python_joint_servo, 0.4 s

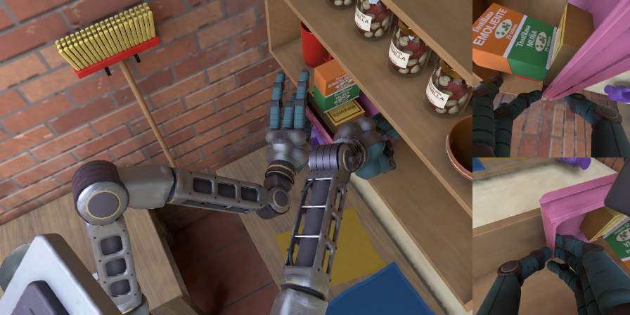R joints -36 44 10 63 -49 46 -20, 877 314 702, 69 26 -67, 2 92 38, 0, tips 0 -12 231, 37 7 232, 0 16 235, -37 1 230. L joints 22 11 20 123 47 -66 -33, 754 541 679, 69 71 -12, 13 -28 -95, 47, tips 0 41 231, 37 -125 232, 0 -34 233, -37 -124 232. Torso joints 30. Camera 338 -171 1798, 12 50 -85, 89 -44 -13
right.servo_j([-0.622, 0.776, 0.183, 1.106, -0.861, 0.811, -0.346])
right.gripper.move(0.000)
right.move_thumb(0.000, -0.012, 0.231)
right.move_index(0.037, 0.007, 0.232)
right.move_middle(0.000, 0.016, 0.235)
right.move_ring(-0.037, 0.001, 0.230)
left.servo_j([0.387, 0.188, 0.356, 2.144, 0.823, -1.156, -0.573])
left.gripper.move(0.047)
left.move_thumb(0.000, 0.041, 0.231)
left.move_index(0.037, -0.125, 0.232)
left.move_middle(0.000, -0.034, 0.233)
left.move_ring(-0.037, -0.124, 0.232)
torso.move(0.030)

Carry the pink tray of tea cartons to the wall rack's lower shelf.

right.servo_j([-0.620, 0.775, 0.181, 1.117, -0.863, 0.801, -0.345])
right.move_thumb(0.000, 0.001, 0.226)
right.move_index(0.037, -0.003, 0.228)
right.move_middle(0.000, -0.007, 0.224)
left.servo_j([0.386, 0.194, 0.353, 2.147, 0.814, -1.163, -0.563])
left.gripper.move(0.032)
left.move_thumb(0.000, 0.018, 0.225)
left.move_middle(0.000, -0.003, 0.222)
